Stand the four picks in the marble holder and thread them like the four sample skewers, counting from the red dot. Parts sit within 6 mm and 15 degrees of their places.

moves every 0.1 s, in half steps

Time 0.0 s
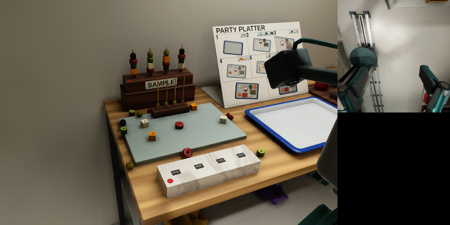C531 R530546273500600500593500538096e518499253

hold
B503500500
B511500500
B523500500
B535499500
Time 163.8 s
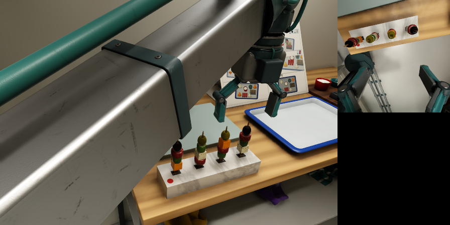C531 R537561349500600500598500521096e522511330

done
